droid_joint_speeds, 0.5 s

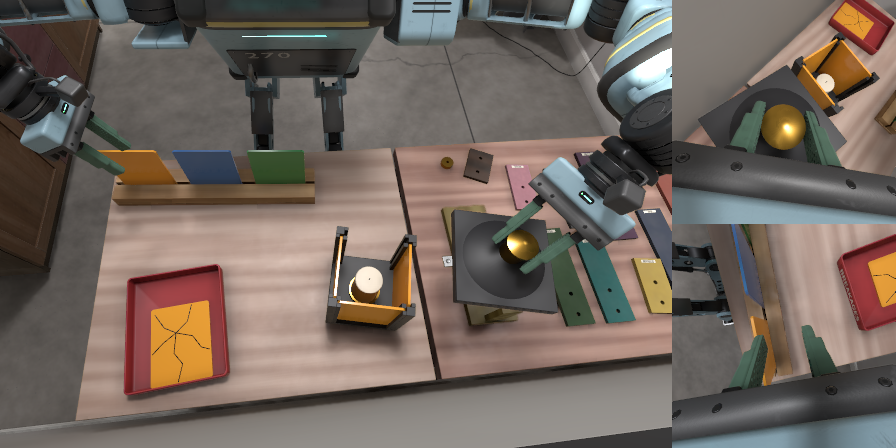R joints 143 82 -88 128 -61 84 -42, 387 -294 944, 6 42 -91, 100 -1 6, 41. L joints -23 121 68 88 129 -62 -35, 610 298 1013, 35 -56 -75, -84 -54 1, 42. Torso joints 290. Base. Camera 765 15 1474, -41 8 -91, 7 100 5

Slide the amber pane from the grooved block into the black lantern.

[0.00, 0.09, 0.04, 0.06, 0.08, 0.08, 0.04, 0.63, 0.00, 0.00, 0.00, 0.00, 0.00, 0.00, 0.00, 0.71, 0.000, 0.000, 0.000, 0.000]
